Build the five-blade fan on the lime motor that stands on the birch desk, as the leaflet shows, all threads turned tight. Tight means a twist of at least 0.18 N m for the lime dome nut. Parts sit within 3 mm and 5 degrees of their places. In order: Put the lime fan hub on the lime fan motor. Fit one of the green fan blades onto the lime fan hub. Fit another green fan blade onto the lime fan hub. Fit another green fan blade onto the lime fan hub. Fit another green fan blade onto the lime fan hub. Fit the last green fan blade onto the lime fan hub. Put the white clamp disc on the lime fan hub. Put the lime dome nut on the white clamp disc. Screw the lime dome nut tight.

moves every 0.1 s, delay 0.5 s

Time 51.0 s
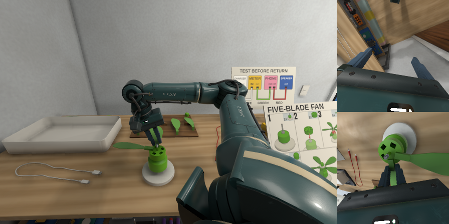C524 R484577355528596508405529487016e544530352 L374536253500600499444499417110e400495184 E445524

R496501499500489500500
R493501498500480501500
R490501496500471501500e498497500
R489501494500464500500e499497500
R489502492499461500500e501497499
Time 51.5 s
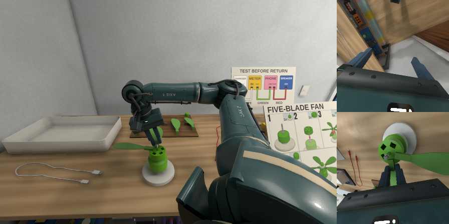C524 R484577355529595508406530486016e544530352 L374536253500600499444499417110e400495184 E445524

R490502491499461500500
R491501489499461500500
R493501488499462500500
R495501489499466500500
R497501492499476500500
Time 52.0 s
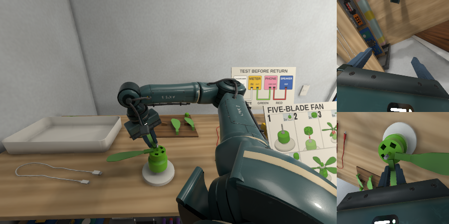C524 R479578353521595521423530443016e542529352 L374537253500600499444499417110e400495184 E445524

R499501494499485500500
R500501497499492500500
hold
hold
R500501500500501500518
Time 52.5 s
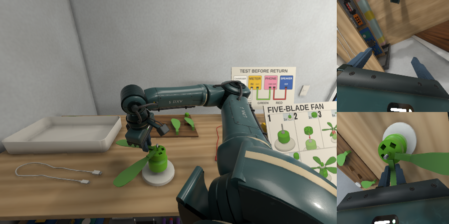C524 R475578348504595530476530408016e546530351 L374536253500600499444499417110e400495184 E445524

hold
hold
hold
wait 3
R500500500
hold
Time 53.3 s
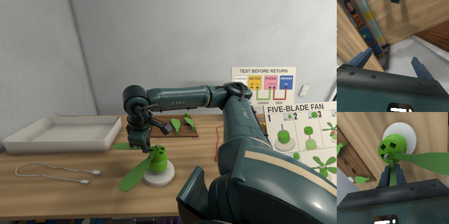C524 R475578347501595530485530406016e547531351 L374537253500600499444499417110e400495184 E445524

hold
R500499500
R500494500
R501488501
R504481507499504500500
R508476516497510501500
R516481531496518502500
